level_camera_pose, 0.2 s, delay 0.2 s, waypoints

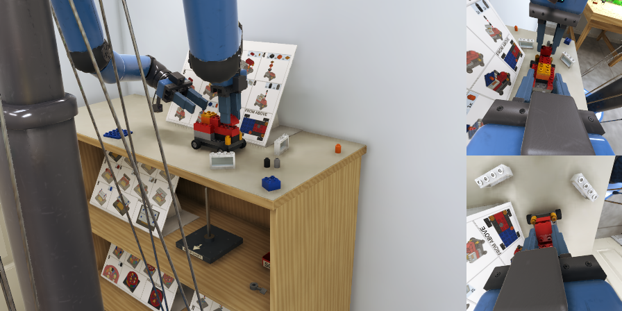R -18 358 1206, 0 100 0, -64 0 -77, 30. L -111 345 1285, 71 38 -59, -64 0 -77, 40. Base. Camera 458, -1 36 93, 100 3 0
R496589552500600500436500423030 L472586571571538441436500423040 B500500500

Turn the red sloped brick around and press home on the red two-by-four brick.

R496591552500600500436500423000 L472586571571540441436500423040
